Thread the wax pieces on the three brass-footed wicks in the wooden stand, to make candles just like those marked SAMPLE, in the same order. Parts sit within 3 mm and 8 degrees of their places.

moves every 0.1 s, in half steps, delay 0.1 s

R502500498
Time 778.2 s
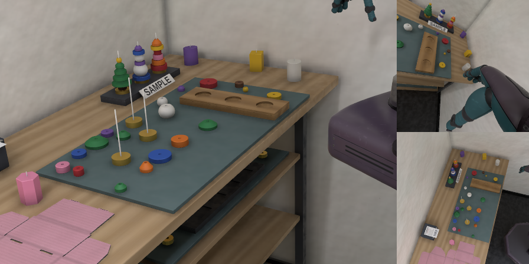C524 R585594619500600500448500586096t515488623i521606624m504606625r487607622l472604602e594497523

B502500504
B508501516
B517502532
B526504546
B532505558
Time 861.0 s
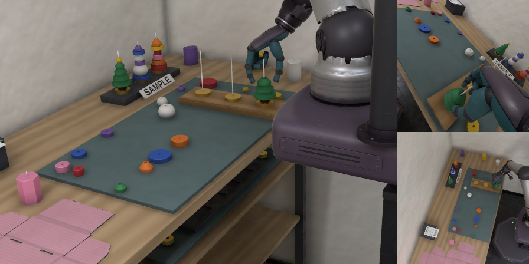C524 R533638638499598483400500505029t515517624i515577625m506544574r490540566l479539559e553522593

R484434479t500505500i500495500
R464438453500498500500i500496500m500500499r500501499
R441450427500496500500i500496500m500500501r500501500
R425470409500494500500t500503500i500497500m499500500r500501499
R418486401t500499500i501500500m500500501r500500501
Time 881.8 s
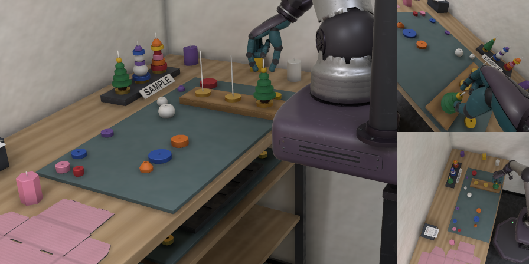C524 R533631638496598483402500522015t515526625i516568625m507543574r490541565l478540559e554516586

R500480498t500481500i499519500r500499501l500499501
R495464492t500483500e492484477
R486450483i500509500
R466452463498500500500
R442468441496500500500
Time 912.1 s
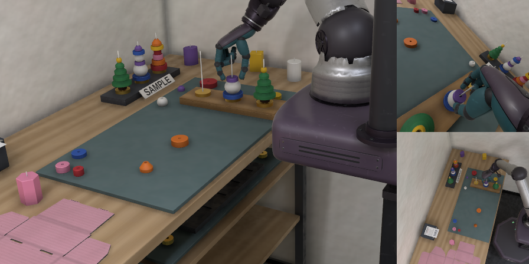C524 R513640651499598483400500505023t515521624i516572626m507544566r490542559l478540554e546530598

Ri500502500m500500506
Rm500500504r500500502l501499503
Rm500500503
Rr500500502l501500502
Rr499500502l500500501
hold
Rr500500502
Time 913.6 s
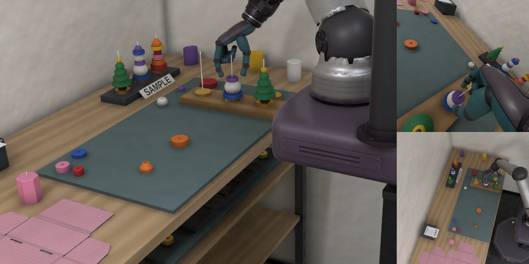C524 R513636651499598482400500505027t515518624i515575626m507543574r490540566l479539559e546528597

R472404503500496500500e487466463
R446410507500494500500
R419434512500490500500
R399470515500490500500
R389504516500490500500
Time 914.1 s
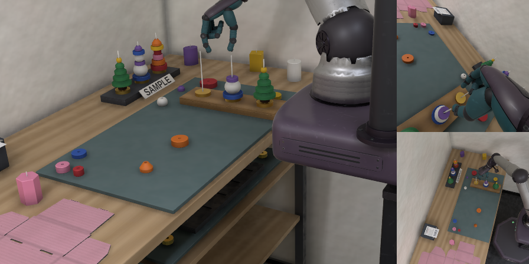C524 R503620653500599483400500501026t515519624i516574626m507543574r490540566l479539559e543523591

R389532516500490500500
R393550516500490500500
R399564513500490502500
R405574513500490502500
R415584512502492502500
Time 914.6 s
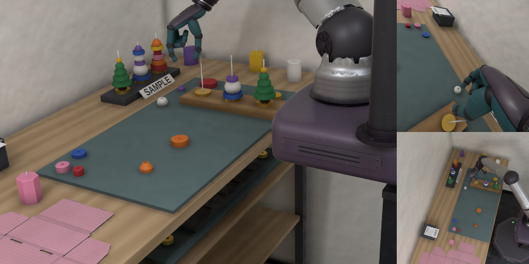C524 R480628657502598482400500493026t515519624i516574626m507543574r490540566l479539559e533535597

R421592511502492500500e448598529
R436588508502494500500e454594526
R456576504
R476556502500498502500
R490538501
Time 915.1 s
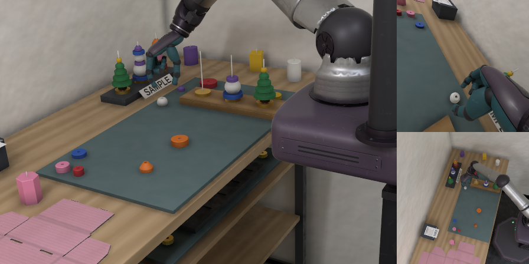C524 R466646659503598482401501488026t515519624i516574626m507543574r490540566l479539559e524553603

R496522500
hold
hold
R502500498
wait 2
R500512496
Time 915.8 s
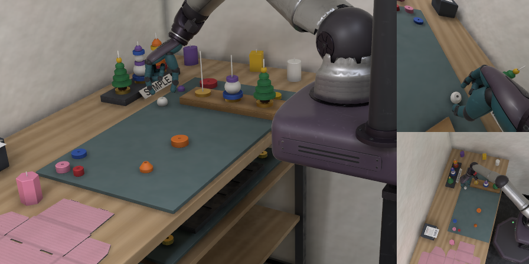C524 R465650660502598482401500488026t515519624i516574626m507543574r490540566l479539559e523558605

R496526496i500498500
R496538496t500505499i500494499r500500499
R498538498t500505500r500500501
R500530500i500494500
R502520500t500503500r500500501
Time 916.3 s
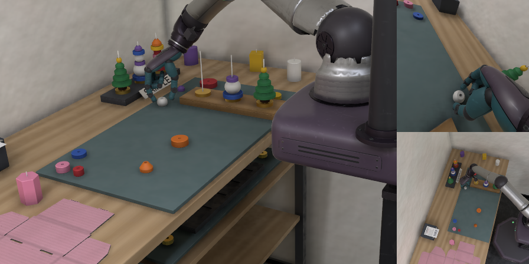C524 R464656659502598482401500488019t515523624i516569625m507543574r490540566l479539559e522562606

Rt499504500i499496500
Ri500495500
Rt500504500i500494500
Rt500503499i500496499r500500499
Rt501507498i501492497m500500497r500500497l500501498
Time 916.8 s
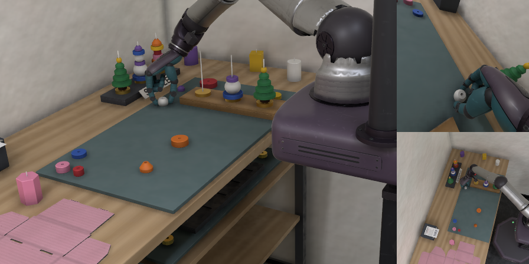C524 R464658660502598482401500488015t515525625i515566626m507543574r490540567l479539559e522564606

Rt501508498i501492497l501500497
R502494498t501510498i502491498m500500497r500500497l501501497
R502486498m500500497r500500497l501501498
R502472498m500500497r500500497l501500498
R504458498m500500497r500500497l500500498
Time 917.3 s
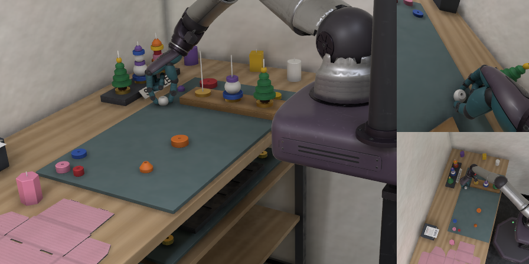C524 R464657660502598482401500488014t515526624i516565626m507544570r490540562l479540556e522563606

R514434495m500500497r500500497l500500498
R528408493
R545390492500502500500m500500497r500501497l500501498e521410472
R563386488500504500500
R581396484500506500500
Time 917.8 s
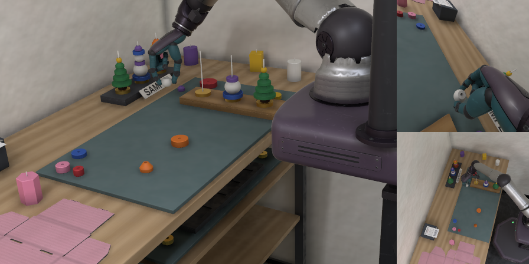C524 R469641659502598483401500489014t515526624i516565626m507544565r490541558l479541553e525552603

R597408483m500501498r499501498l500501498
R609422482500506500500
R617436479
R623448479500506498500r500502499
R627460478498506498500
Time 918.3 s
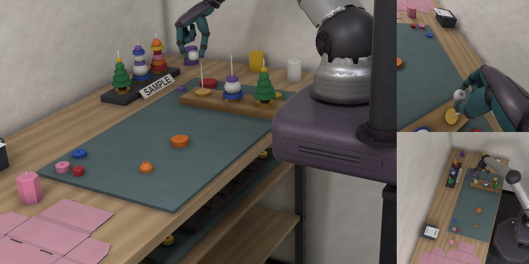C524 R490624655501599483400499493014t515526624i516565626m507545563r490542556l478542551e535532596

R617472479e544456476
R597484481498504500500
R567494486
R545502492500502500500
R526504494
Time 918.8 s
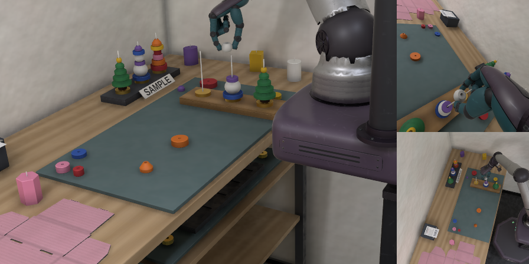C524 R511619651500598482400500496014t515526624i516565626m507545563r490543555l478542551e545522591

hold
hold
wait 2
R500502498
R498506498
R498510498
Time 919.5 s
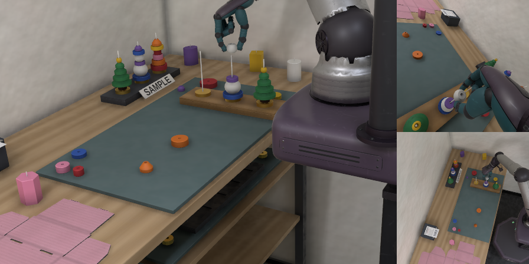C524 R513620651501598482400500496014t515526624i516565626m507545563r490543555l478542551e546522591

R498512498
R500516498
R502518498t502509498
R502524498
R502530498
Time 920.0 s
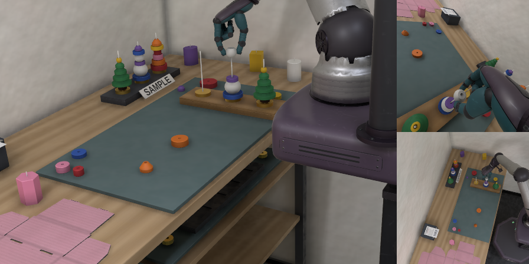C524 R512623651501598482400500496014t515526624i516565626m507545563r490543555l478542551e546523592

R502544498
R502556498
R502556498
R502542498
R502526498
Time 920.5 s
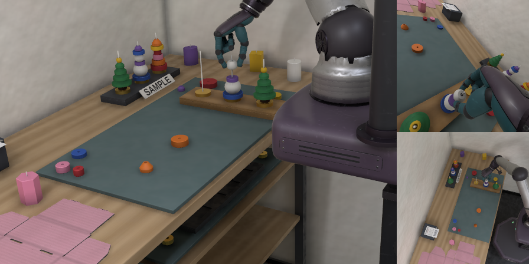C524 R513632651501598482400500496014t516526624i516565626m507545563r490543555l478542551e546528596

R500514496t500507499i500493498
R500508496t500502500i500498500
R500504498t500499500i500501500
R502502498t500497500i500503500
Rt500495500i500505500
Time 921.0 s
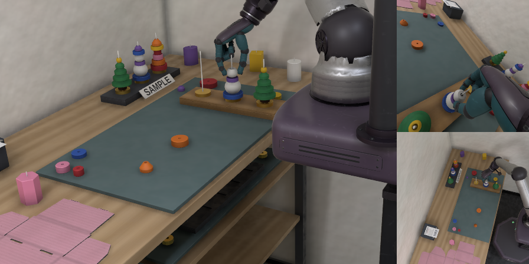C524 R512637651501598482400500496016t516525625i515566626m507545563r490543555l478542551e546529598

Rt500492500i500510500m500499505r500498504l500498504
Rt500496500i500507500m500498507l500499503
Rm500498508r500498507l501498506
Rt499501500m499500506l501499503
Rm499501504r500500502l500500502
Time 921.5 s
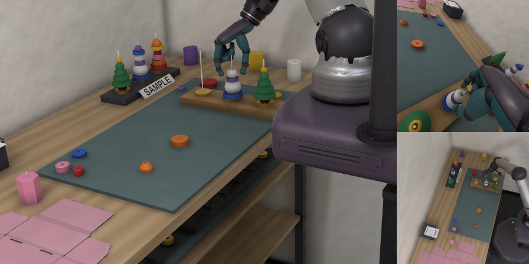C524 R513637651500598482400500496026t516518624i515575626m507543570r490541560l478540554e546530598

Rr500500502l500500502
Rr500500502
Rm500500501
Rr500500502l500500502
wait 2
R500486498t500497500i500502500r500499501
R500470498l501500500
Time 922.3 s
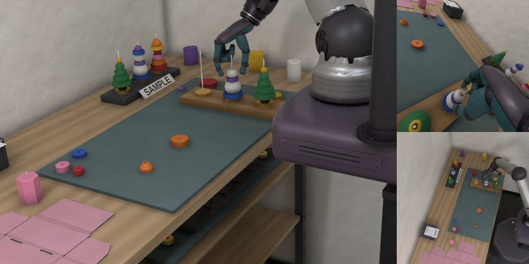C524 R513637651501598482400500496025t515519624i515575626m506543574r490541565l478539559e546529598

R495444494
R489426489
R465416473e485454449
R440420455
R414440436
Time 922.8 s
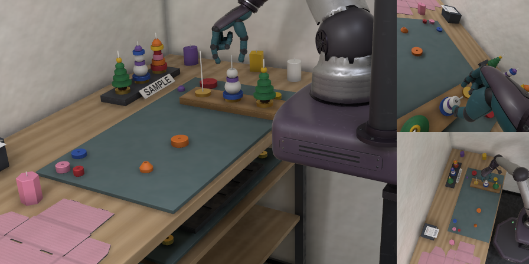C524 R511626650500598483400500496029t515516624i515577626m506543574r490540566l479539559e545524593

R401464425
R394486421
R392502422
R392514420
R392522420
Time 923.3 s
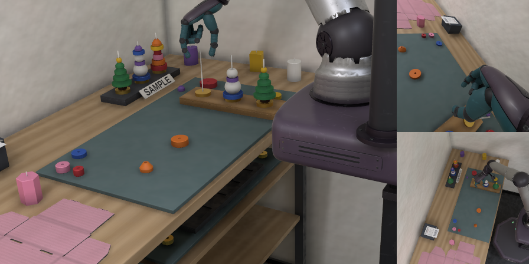C524 R490619636501598482400500496029t515516624i515577626m506543574r490540566l479539559e539517582

R392528422e453502474
R394532423
R394536423
R396540423
R398542423
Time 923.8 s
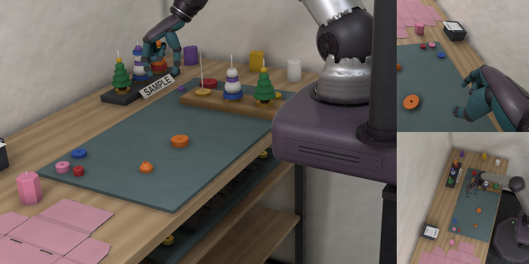C524 R467625620501598482400500496029t515516624i515577626m506543574r490540566l479539559e529517577

R399546425
R399548425
R399552427
R401554427e432542484
R403556429
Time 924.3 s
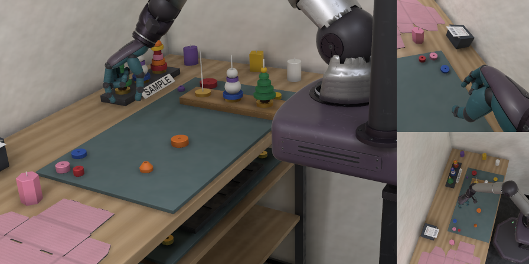C524 R445635605501598482400500496029t515516624i515577626m506543574r490540566l479539559e518523575

R403558429
R409562432
R425556445
R446548459
R468534475
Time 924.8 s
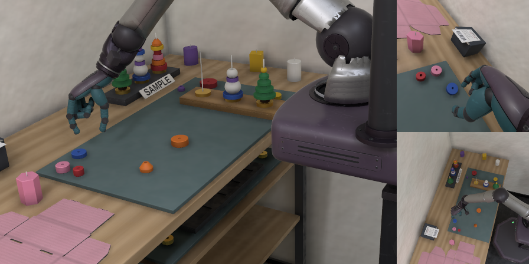C524 R424648591501598482400500496029t515516624i515577626m506543574r490540566l479539559e504534572

R483524486
hold
R498504498
hold
hold
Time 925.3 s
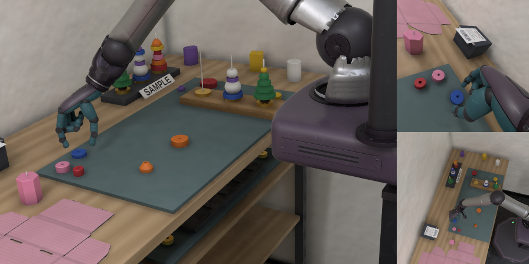C524 R419653587501598483400500496029t515516624i515577626m506543574r490540566l479539559e500538572

R500510500
R496520498t500502500i499498500
R496526498t500507499i500494499m500500499r500500498l500500499
R498526500t500506500i500495500m501500500r500501500l500499500
R502522502t500505500i500494500m500500501
R504516502t500503500i500496500m500500501r500500501l500500501
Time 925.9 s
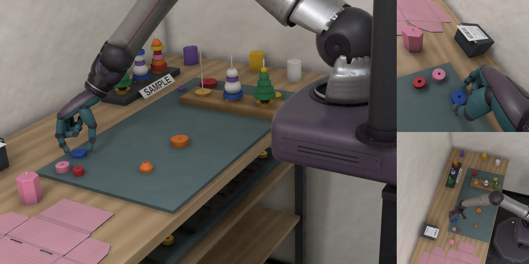C524 R418657587501598482400500496022t515521624i515573625m506543573r490540565l479539559e499541573

Rt500503500i500495500
Rt500501500i500498500
Rt500504499i500494499m500500498r500500498l500500499
Rt500505499m500500497r500500497l501500497
Rt501506499i501492498m500500497
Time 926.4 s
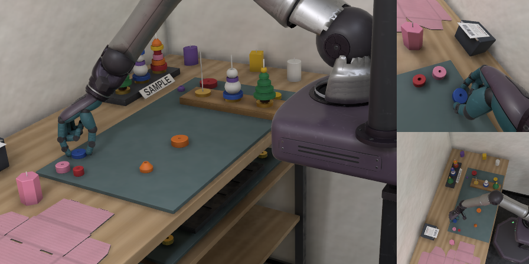C524 R419659587501598483400500496019t515523624i515570626m506543574r490540566l479539560e499543574

R502500500m500500497r500500497l501500497
Rm500500497r500500497l500500498
Rt500506499i500494499m500500497l500500498
R504496500m500500497r500501498l500501498
R506488501
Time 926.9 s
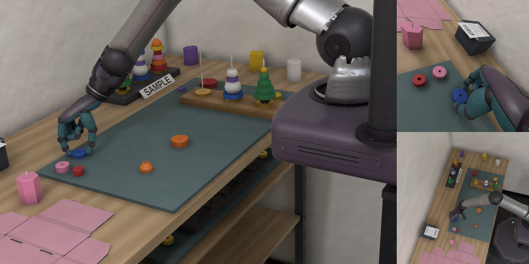C524 R419659587501598483400500496018t515523624i515569625m506543569r490540561l479539556e499543574

R511478507500502500500
R519466514m500501499r499501498l500501499
R539454527500506500500
R562444542500512500500e544446502
R581438555500516500500e557436505
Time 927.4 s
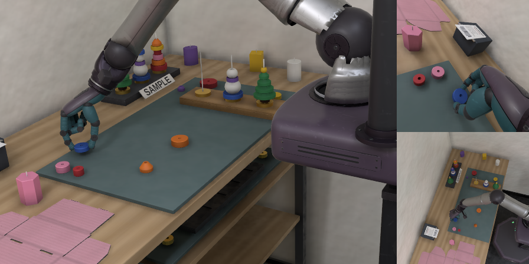C524 R421654589501598483400500498019t515523624i515569625m506544566r490541559l478541554e501539574

R594438564500518500500e563436506
R599442567500518500500e567440508
R601446569500518500500e567446506
R601450569500518500500e565452504
R603452567500518500500e562456500
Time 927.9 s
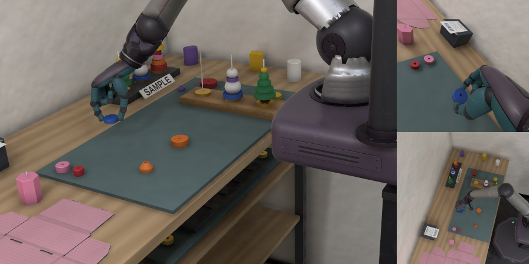C524 R440642602498599483401500510019t515523624i515569625m506544566r490541559l478541553e515526575

R603454569500520500500
R603456569500520498500
R605458571498518498500
R605460569498518500500
R605462571500518500500
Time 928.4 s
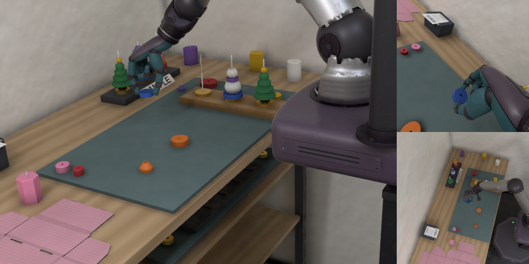C524 R461632616496599483403500524019t515523624i515569625m506544566r490541559l478541553e528517575

R605464569500520500500
R605464571500520500500
R605466571500520500500
R605468573500520500500e530490501
R605470571500518498500
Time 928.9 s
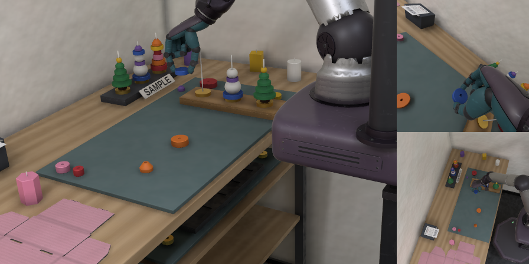C524 R483625631493598484407499538019t515523624i515569625m506544566r490541559l478541553e539512575

R607472570500518498500
R607476572500520500500
R598484565500518500500
R579492553500514500500
R556500537500510500500
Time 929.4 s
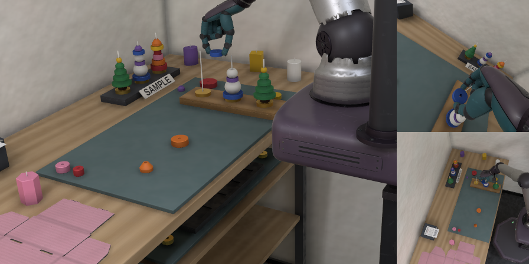C524 R505620646491598485414500550019t515523624i515569625m506544566r490541559l478541553e545511577

R536506521
R521508510
hold
hold
hold
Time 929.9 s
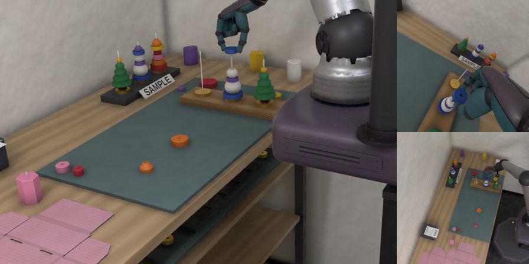C524 R513621651490598485416500554019t515523624i515569625m506544566r490541559l478541553e547513580

Rt499506499
hold
hold
R500502498
R498506496
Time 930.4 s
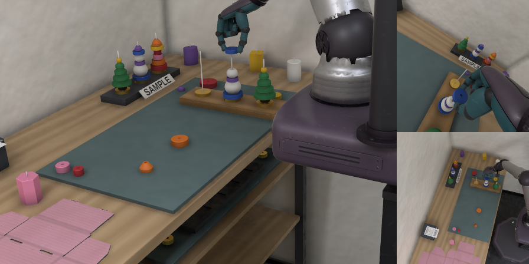C524 R513621651490598485416500554019t514523624i515569625m506544566r490541559l478541553e547513580

R498510496
R498512496
R500514498
R502518500
R502524500
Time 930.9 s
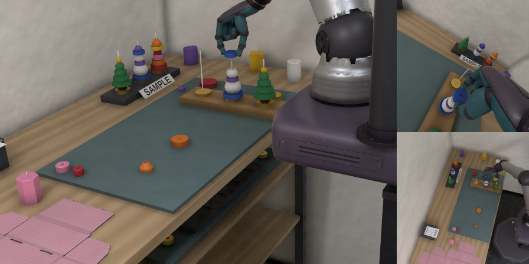C524 R513623651490598485416500554019t514523624i515569625m506544566r490541559l478541553e547514581

R502530498
R502534498
R502532498
R502526498
R502518498t501504499i501495499
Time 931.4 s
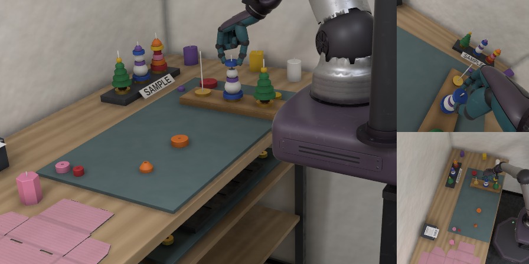C524 R513630651490598485416500554019t514523624i515569625m506544566r490541559l478541553e547516585

R502510498t500501500i500498500
Rt500499500i500501500
Rt500497500i500503500
Rt500495500i500505500
Rt500493500i500508500m500499504r500500502l500500502
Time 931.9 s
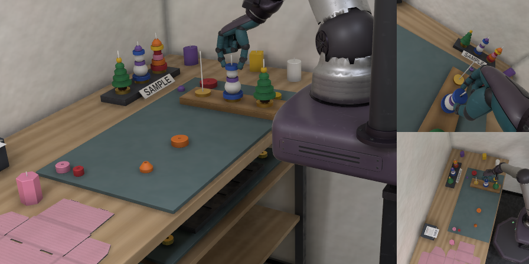C524 R513632651490598485416500554022t514521624i515571626m506544566r490541559l478541553e547518586

Rt501496500i500506500m500499505l500500503
Ri500503500m500500506l501498505
Rm500500504r500500502l501498503
Rm500500503r500500502l501499503
Rr500500502
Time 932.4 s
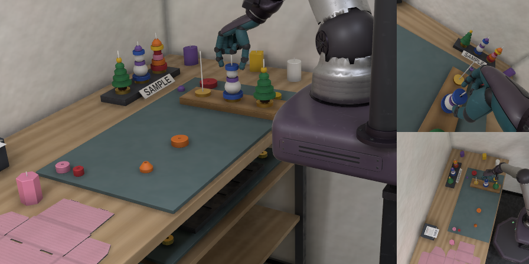C524 R513632651490598485416500554030t515516624i515577626m506543573r490541562l479539558e547518586

Rr500500502
Rr500500502
Rr500500502
hold
Rr500499501
Rr500499501
R500492498
R500478498
R496458502
R493434507500502500500
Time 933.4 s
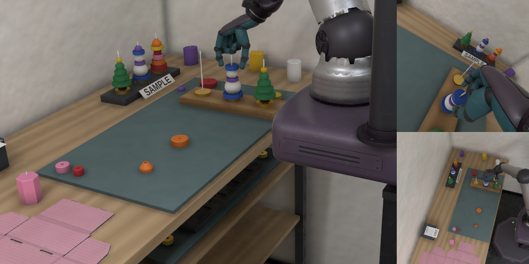C524 R513631651490598485416500554030t515516624i515577626m506543574r490540566l479540559e547517585

R474426524t500505500i500494500
R450430547500504500500e467500489
R426458569500504500500i500494500
R413494582500506500500t500504500
R411530585500506500500t500502500i500496499
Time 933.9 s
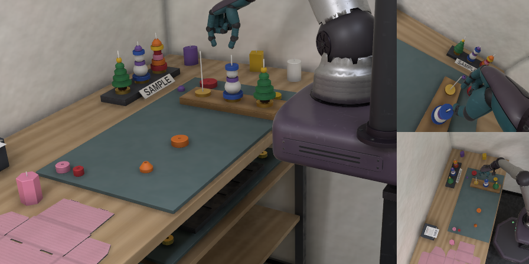C524 R506618658490598485417500556023t515520624i515572626m506543574r490540566l479540559e543516582

R413556582500506500500t500505500i501493499m500500497r500500497l500500498
R419574578502506500500t500501500i500498500m500501500r500500501l500499500
R424586571502506500500i500502500m500500501r500500501
R430598565502506502500l500500501
R437606560502506502500i500502500
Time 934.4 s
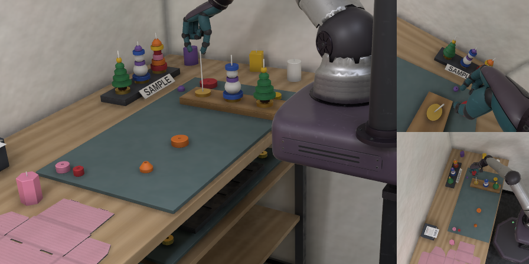C524 R488629675490598485419501559018t515524624i515568625m507544573r490540566l479539559e532533596

R450602549
R465588533
R480566520e484566522
R493544509
R498526502
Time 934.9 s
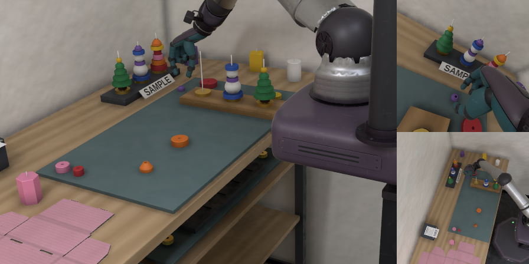C524 R478649685490598486421501561019t515523624i515570625m507543574r490540566l478539559e527553605

R500512500500502500500
R500504498500502500500
hold
hold
R502498498
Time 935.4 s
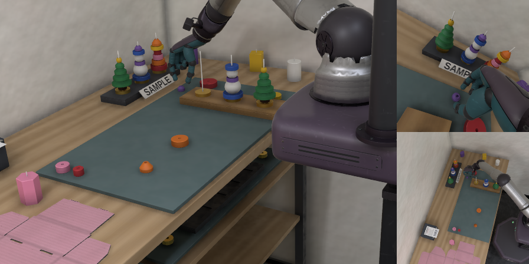C524 R477652686489598486421500561019t515523624i515570625m507543574r490540566l478539559e526556606

R502500498t500504500i500496500
R498510500m500500499r500500499
R496522500m499500500r501500500
R496530500t500503499i500497499m500500499r500500499
R498530500t500503500i500496500m500500501r500500501
